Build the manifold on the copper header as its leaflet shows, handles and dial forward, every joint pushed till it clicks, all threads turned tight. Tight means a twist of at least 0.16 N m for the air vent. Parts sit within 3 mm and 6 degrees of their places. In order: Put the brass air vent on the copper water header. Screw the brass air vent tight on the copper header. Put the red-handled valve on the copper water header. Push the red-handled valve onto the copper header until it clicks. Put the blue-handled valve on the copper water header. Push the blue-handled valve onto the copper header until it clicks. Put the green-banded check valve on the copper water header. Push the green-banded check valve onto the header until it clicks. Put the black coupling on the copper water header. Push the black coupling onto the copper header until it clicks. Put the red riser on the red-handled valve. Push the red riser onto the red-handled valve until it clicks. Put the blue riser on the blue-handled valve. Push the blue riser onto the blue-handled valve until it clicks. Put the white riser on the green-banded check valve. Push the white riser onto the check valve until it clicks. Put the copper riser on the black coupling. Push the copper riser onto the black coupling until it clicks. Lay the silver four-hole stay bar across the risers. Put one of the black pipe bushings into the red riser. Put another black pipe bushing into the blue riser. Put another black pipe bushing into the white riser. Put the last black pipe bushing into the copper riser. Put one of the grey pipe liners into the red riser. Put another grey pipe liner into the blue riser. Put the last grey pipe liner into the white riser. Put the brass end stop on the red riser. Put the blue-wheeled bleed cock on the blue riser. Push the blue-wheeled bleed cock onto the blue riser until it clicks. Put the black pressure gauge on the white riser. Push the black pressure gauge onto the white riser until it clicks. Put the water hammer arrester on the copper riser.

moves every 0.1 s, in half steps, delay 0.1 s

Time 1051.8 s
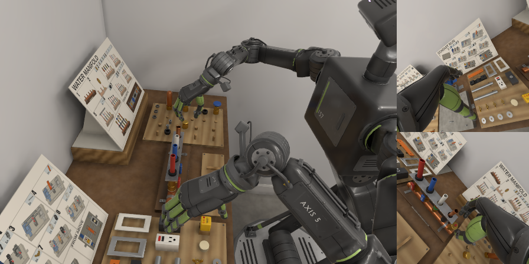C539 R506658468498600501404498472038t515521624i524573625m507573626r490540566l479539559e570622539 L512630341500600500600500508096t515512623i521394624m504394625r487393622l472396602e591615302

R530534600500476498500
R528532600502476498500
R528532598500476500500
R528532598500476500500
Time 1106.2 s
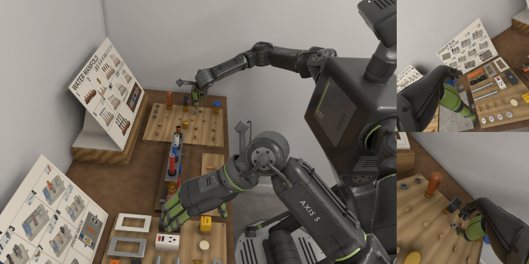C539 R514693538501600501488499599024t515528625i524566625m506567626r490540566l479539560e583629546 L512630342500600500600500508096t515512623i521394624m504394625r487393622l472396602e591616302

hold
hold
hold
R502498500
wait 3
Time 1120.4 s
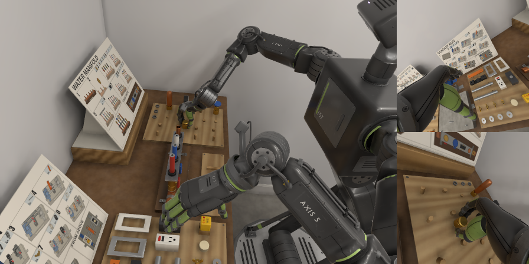C539 R503701511499600500438499578030t515525625i524569626m506570625r490540566l479539560e565611536 L512630341500600500600500508096t515512623i521394624m504394625r487393622l472396602e591616302

Rt500505500i500494500m500495500
Rt500505500i500494500m500495500
Rt500503499i499498499m500498499
Rt501510497i499496498m500496498r500500498l500500498
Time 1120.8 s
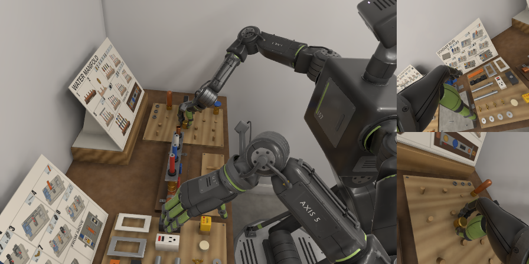C539 R503701511499600500438499578023t515527625i524564626m506566626r490540566l479539560e565611536 L512630341500600500600500508096t515512623i521394624m504394625r487393622l472396602e591616302

Rt501517495i498493498m499493497r500500497
Rt501518495i499492498r500500497l501500497
Ri499491498m500491497r500500497
Rr500500497l501501497
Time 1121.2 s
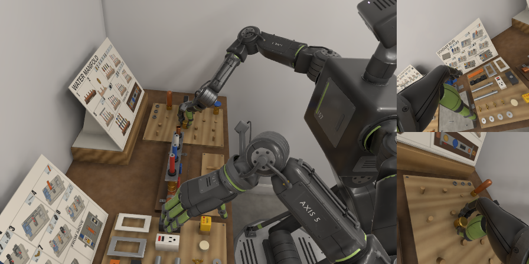C539 R503701511499600500438499578021t515529624i524564626m506565625r490540563l479539557e565611536 L512630341500600500600500508096t515512623i521394624m504394625r487393622l472396602e591616302

Rr500500497
Rt502517495r500500497l500500498
Rr500501497l500500498
R502496500
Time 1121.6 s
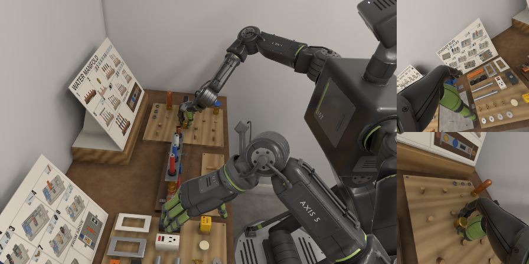C539 R503701511499600500438499578020t515529624i524564626m507565625r490540560l479540554e565611536 L512630341500600500600500508096t515512623i521394624m504394625r487393622l472396602e591616302

R502488500
R502478500i498491497r499501498l500501498e503486504
R502470502e503482504
R502464502e503482504
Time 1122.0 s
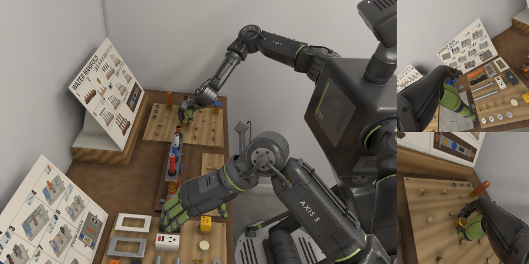C539 R503698511499600500438499578020t515529624i524564626m507565625r490541557l479540552e565610537 L512630341500600500600500508096t515512623i521394624m504394625r487393622l472396602e591615302

R502450500r500502499l500501499
R501434494
R499414486
R499400476500498500500e507460503
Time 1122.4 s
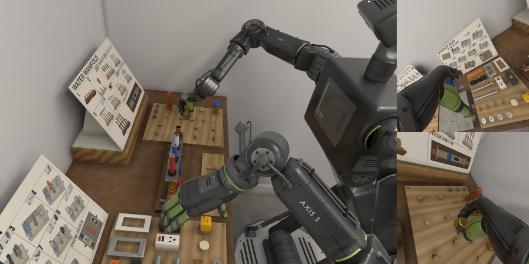C539 R503686510499600500438499578020t515529624i524564625m507565625r490543556l478542551e567605539 L512630341500600500600500508096t515512623i521394624m504394625r487393622l472396602e591615302

R498398460500496500500e494456489
R497404444500496498500e483458479
R496418427500494498500e471466465
R493428416502492500500e462468455
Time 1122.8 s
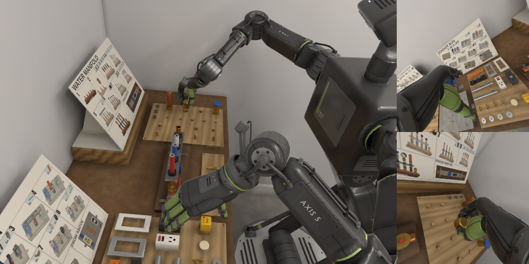C539 R502665500499600499436500577020t515529624i524564625m507565625r490543556l478542551e567596538 L512630341500600500600500508096t515512623i521394624m504394625r487393622l472396602e591615302

R493444405502492500500e456470444
R494456397500492500500e452472432
R493466395500490500500e453478428
R491470396498490500500e456484423
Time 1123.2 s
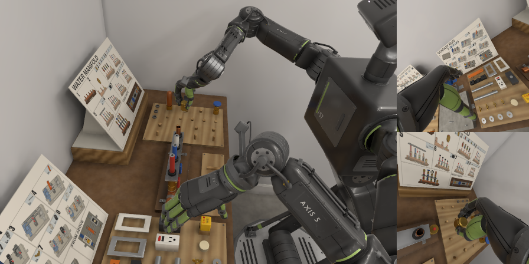C539 R500655481499600500431500573020t515529624i524564625m507565625r490543556l478542551e558589526 L512630341500600500600500508096t515512623i521394624m504394625r487393622l472396602e591615302

R493476395498492498500e459488418
R493476393500492500500e462490414
R493474393500490500500e468490413
R493474393498490500500e474490409
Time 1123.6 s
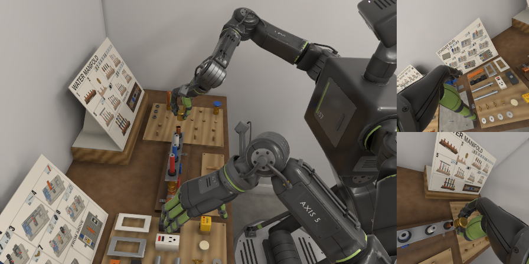C539 R498649458500600500427500568020t515529624i524564625m507565625r490543556l478542551e549586508 L512630341500600500600500508096t515512623i521394624m504394625r487393622l472396602e591615302

R493474395498490500500
R493472395500490500500
R493472393500490500500
R492476398498492502500e497500403
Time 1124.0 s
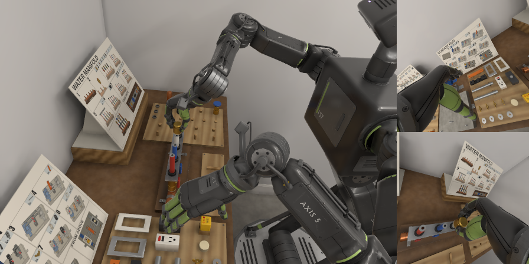C539 R496643431500600500421501562020t515529624i524564625m507565625r490543556l478542551e545584488 L512630341500600500600500508096t515512623i521394624m504394625r487393622l472396602e591615302

R494492409498492502500e501506412
R496508429498492500500e502514428
R498522460
R500526488
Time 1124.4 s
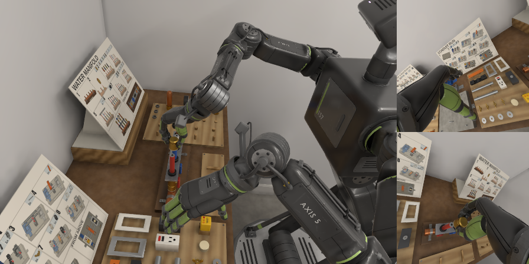C539 R494643412501600499418501557020t515529624i524563625m507565625r490543556l478542551e545585470 L512630341500600500600500508096t515512623i521394624m504394625r487393622l472396602e591615302

R502516502
R503504504
hold
hold
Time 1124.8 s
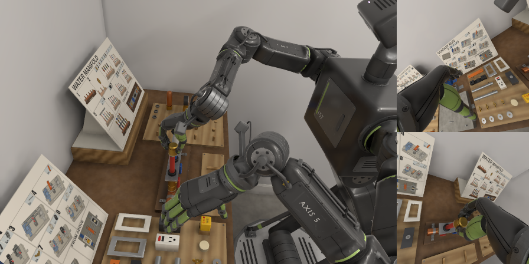C539 R494647411500600499418501557020t515529624i524564625m507565625r490543556l478542551e544588468 L512630341500600500600500508096t515512623i521394624m504394625r487393622l472396602e591615302

hold
hold
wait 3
R503496504
R503496505
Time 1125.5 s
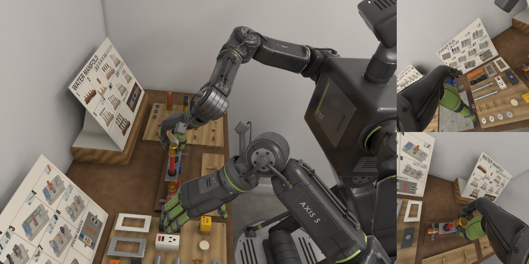C539 R494647411500600499418501557020t515529624i524564625m507565625r490543556l478542551e544588468 L512630341500600500600500508096t515512623i521394624m504394625r487393622l472396602e591615302

hold
hold
hold
R500500502502500502500
R500504502
